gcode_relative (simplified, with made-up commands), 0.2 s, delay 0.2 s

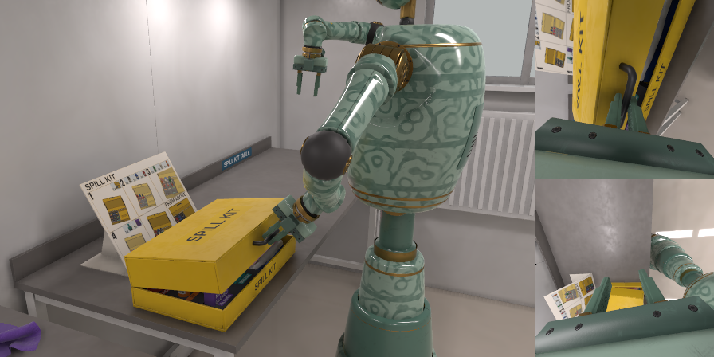R 380 -231 476, 10 0 -100, -98 -19 -10, 49. L 278 294 153, 73 2 -68, -68 -2 -73, 12. Base. Camera -210 1314 667, 42 -86 -30, -90 -43 -1

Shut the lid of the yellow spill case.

T2 G91 G1 X0.0 Y0.0 Z0.0 A0.0 B0.0 C0.0 S8.8
